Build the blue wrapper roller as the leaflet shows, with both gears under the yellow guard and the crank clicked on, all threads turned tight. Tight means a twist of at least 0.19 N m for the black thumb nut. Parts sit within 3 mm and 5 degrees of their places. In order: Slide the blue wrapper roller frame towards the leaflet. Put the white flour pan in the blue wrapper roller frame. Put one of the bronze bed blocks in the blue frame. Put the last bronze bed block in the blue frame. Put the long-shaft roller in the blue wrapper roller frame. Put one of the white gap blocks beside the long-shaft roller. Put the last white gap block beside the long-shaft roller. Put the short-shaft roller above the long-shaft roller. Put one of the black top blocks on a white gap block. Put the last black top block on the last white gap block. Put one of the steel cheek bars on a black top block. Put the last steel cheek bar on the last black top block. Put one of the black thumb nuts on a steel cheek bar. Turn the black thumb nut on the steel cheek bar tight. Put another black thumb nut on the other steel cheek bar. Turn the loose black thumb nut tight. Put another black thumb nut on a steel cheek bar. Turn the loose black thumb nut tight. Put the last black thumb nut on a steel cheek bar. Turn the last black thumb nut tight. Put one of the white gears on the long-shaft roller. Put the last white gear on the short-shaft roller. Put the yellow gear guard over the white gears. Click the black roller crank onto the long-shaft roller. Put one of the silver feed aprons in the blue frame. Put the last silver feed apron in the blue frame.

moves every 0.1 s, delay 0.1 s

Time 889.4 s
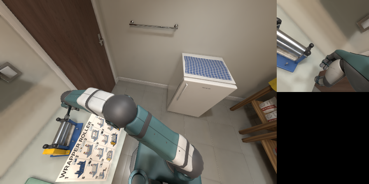C554 R382656320504599512403500526033t515523624i521571625m504571625e483569275

R499500499 B500500486
R499499498 B495500497
B486500501
B475500501
B464500501
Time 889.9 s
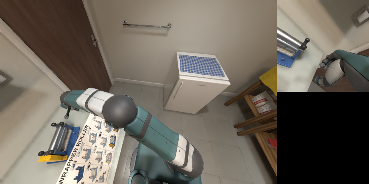C554 R382656319503599512403500526033t515523624i521571625m504571625e484569276

B454500501
B446500500
B440500500
B434500500
B431500500
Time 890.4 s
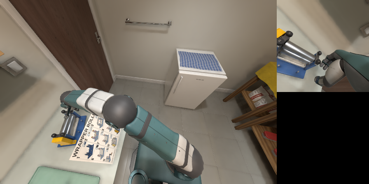C554 R382656319503599512403500526033t515523624i521571625m504571625e484569279

B429500500
B430500500
B433500500
B438500500
B444500500
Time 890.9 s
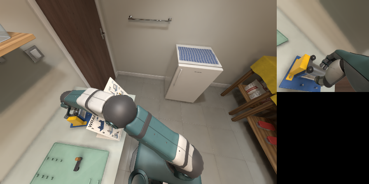C554 R382656320503599512403500526033t515523624i521571625m504571625e484569279

B452500500
B461500500
B471500500
B481500500
hold
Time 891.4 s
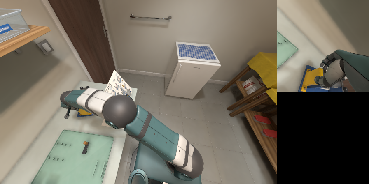C554 R382656320503599512403500526033t515523624i521571625m504571625e484569277

hold
hold
hold
hold
hold
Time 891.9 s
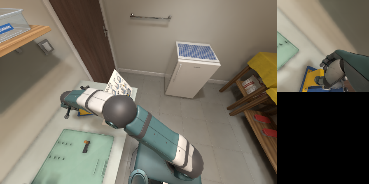C554 R382656320503599512403500526033t515523624i521571625m504571625e484569276

hold
hold
R500497499
R501485499499501501500
R503474497499503503500
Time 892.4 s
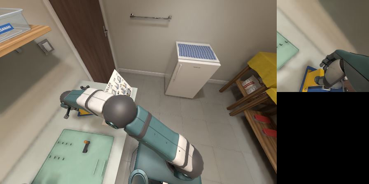C554 R382655319503599512403500526033t515523624i521571625m504571625e484569276

R508478492497507507500
R512489487494511511500
R513497485492513512500
R513498485492512513500
R513498485492512513500
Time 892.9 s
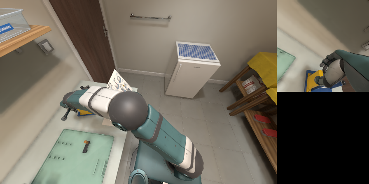C554 R386648314489599503410488542033t515523624i521571625m504571625e491560272

R513498484491511513500
R513499484491511513500
R513499484491510513500
R513499484490510513500
R513499484489510513500
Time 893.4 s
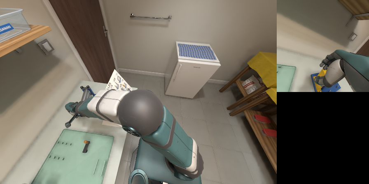C554 R392647305465593493425476562033t515523624i521571625m504571625e498552268

R513499484489509514500
R513500485489508514500
R513500485489508514500
R512500484489507514500
R512500484488506514500
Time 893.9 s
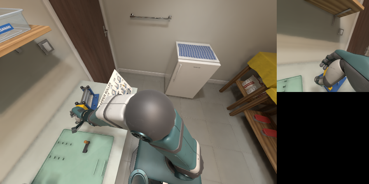C554 R398646297441579483442474577033t515523624i521571625m504571625e503549265

R512500484488506514500
R512500484487505514500
R512501483487505513500
R512501483487504513500
R512501484487503514500
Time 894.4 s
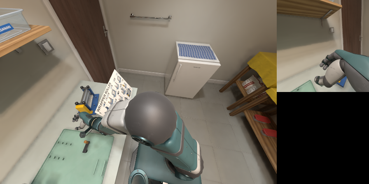C554 R404645289422557474456480588033t515523624i521571625m504571625e503548263

R512501484486503514500
R512501484486502514500
R511502484486501514500
R510506484487501513500
R509518486488500511500
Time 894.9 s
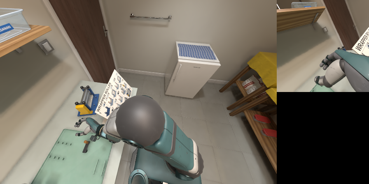C554 R410644281410528467464493593033t515523624i521571625m504571625e498551263

R507530489491500509500
R503536494495500505500
R501536497498500502500
R501535499499500501500
R500535500
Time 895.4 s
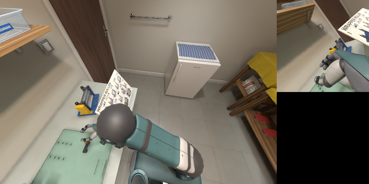C554 R412660277408515464464499593033t515523624i521571625m504571625e483566266

R500535500
R500534500
R501534500
R501534500
R501533500
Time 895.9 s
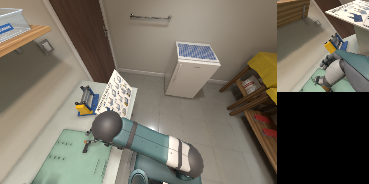C554 R412678277408514464464499593033t515523624i521571625m504571625e472583269

R500529500
R500518500
hold
hold
hold
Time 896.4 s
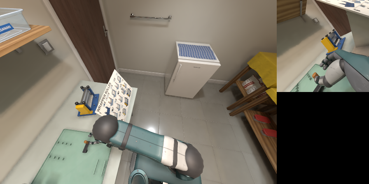C554 R412688277408514464464499593033t515523624i521571625m504571625e467595270

hold
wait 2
R494507496500499500500
R488513492500498500500
R484512491500497500500
R485506493499498500500
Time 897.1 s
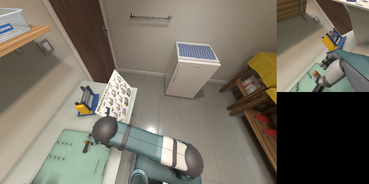C554 R409690275408514463462499593033t515523624i521571625m504571625e466597269

R491502496
hold
R500500500
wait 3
Rt500504500i500495500m500495500
hold
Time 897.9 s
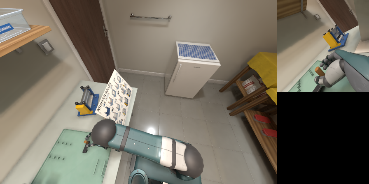C554 R405692273409514461460500592033t515523624i521571625m504571625e466599267

Ri500495500m500495500
Rt500503500i500495500m500495500
Rt500503500i500495500m500495500
Rt500503500i500495500m500495500
Rt500503500i500495500m500495500
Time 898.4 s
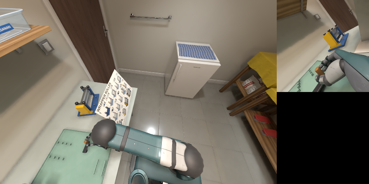C554 R405692273409514461460500592021t515527624i521564626m504563625e466599267

Rt500504500i500499500m500495500
Rm500501500
Rt500504500
Rt500504499i500494499m500497499
Rt501511496i499488496m500492497
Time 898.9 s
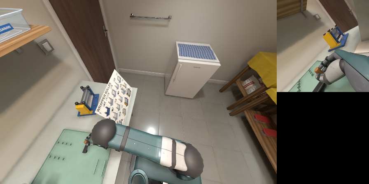C554 R405692273409514461460500592015t515531624i521562626m504562626e466599267

Rt502519493i499483494m501489496
Rt502521492
Ri499485494
Ri499485494
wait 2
R500482499
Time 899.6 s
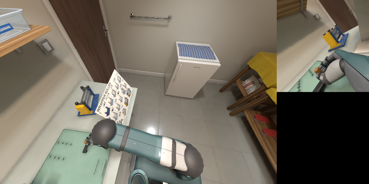C554 R405692273409514461460500592011t516533624i522559625m505559625e466599267

R500464499
R500449500
R500444500
R500440500
R500440499
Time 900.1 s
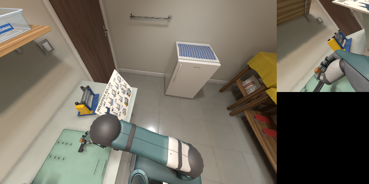C554 R405673273409514461461500592011t515533624i522559625m505559625e472581266

R500440499
R500441499
R500440500
R501441500
R502441501503500499500
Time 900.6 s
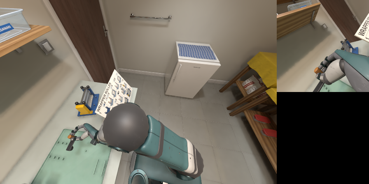C554 R405642273409514461461500592011t515533624i522559625m505559625e493555260

R503445502506500497500
R507462504511500493500
R510482506515499490500
R510496507516499489500
R509501508517499489500
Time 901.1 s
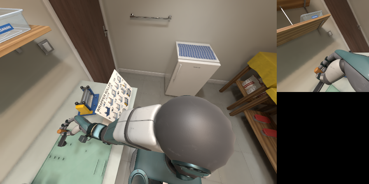C554 R408621275411528464460491591011t515533624i522559625m505559625e517540255

R510502507517498489500
R511502507517498489500
R511502507516497489500
R510503507516497488500t503521492
R510502507516496488500
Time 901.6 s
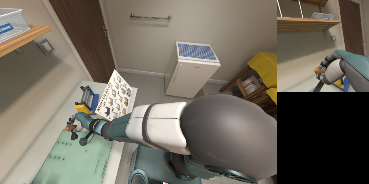C554 R414623279420554473453473584011t515533624i522559625m505559625e525538254

R510502507516496488500
R510503507515495488500
R510503507515495488500
R510503507515494488500
R510503506515494488500
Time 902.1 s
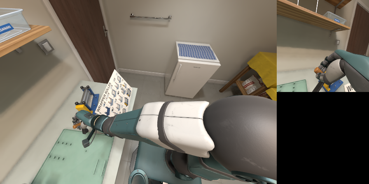C554 R420625283436576486440462570011t516533624i522559625m505559625e532536252

R509503506515493488500
R509503507514493488500
R509503507514492488500
R510503507514492488500
R510504507514491488500
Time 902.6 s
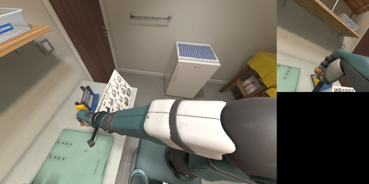C554 R425627287455589501423460551011t516533624i522559625m505558625e535536251

R510504507513491488500
R510504506513491488500
R510504506513490488500
R510504507512490488500
R510504507512490488500
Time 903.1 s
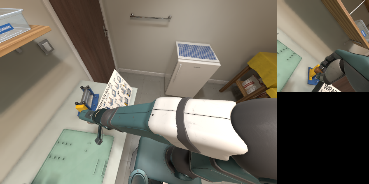C554 R431630291473595518409469528011t516533624i522559625m505558625e537536251

R510505507512489488500
R511505507512489488500
R511505507511488488500
R510505506511488488500
R510505507511488488500
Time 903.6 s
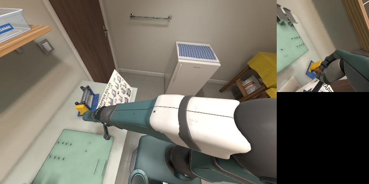C554 R437633295488593535401486504011t516533624i522559625m505558625e538535251

R511505507510488488500
R511505507510487488500
R511505507510487489500
R511505508510487489500
R512505508509486488500
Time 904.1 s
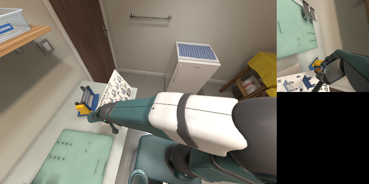C554 R442635299497586550402508480011t516533624i522559625m505558625e537536251

R512505508509486488500
R512506508508486489500
R512506508508486489500
R512506508507485489500
R513506508507485489500
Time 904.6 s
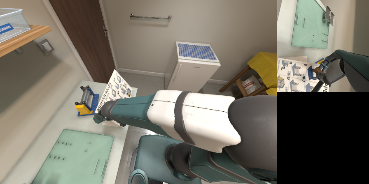C554 R448638304499577563414532460011t516533624i522559625m505558625e536536252

R513506508507485489500
R514505509506485489500
R513505509506484489500
R513505509505484489500
R514506509505484489500
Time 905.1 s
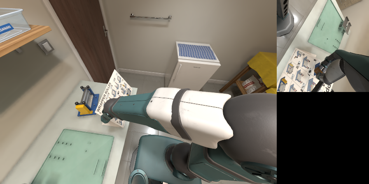C554 R454641308495569572436553444011t516533624i522559625m505558625e536536253

R514505510505484489500
R515505510504484489500
R515505510503484489500
R515506510503483490500
R514506511503483490500
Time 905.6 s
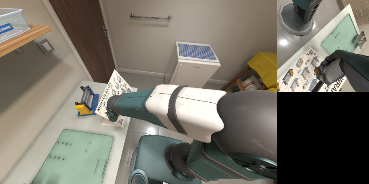C554 R461643312486565574467568434011t516533624i522559625m505558625e535536254

R515506511502483490500
R515505511501483490500
R516505511501483490500
R516505512500482491500
R515507512499483491500
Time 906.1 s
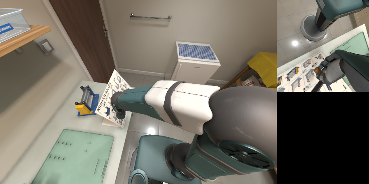C554 R468646317475566570501573432011t516533624i522559625m505558625e533536257

R513516510499486493500
R509525507499490495500
R506530504
R502528502500498499500
R501518500
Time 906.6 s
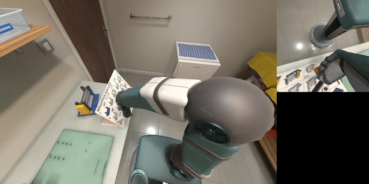C554 R473656321468571563524571433010t516533624i522559625m505558625e528538263

hold
hold
hold
R500500500m499493497
hold
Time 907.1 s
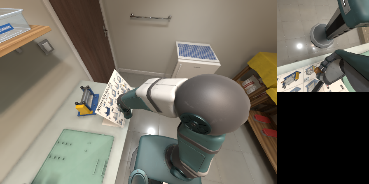C554 R473661321467571563525571434010t516533624i522559625m505558625e525539265

hold
hold
Rt500511496i499491497 B501500500
Rt501508498m501498500 B506500500
Rt499494504i500502502m500501503 B500500500
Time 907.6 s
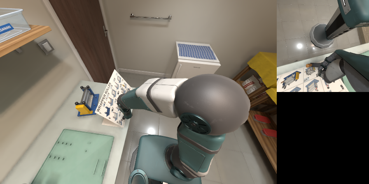C554 R473661321467571563525571434000t516543620i521552623m504552622e525539265

Rt499495504i500501502m500500503
Rt499498502i500499501m500499502
Rt500503501i500496501
Rt500503500i500498500m500499500
Rt501510496i500493497m500497498
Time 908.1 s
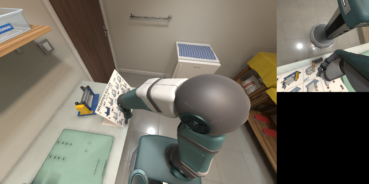C554 R473661321467571563524571433000t515540624i521552626m504551625e525539265

Rt502519492i499487494m500493497
Rt503523490i498484493m500492496
Ri498485494
Ri496487494
Rt502514493i495492496
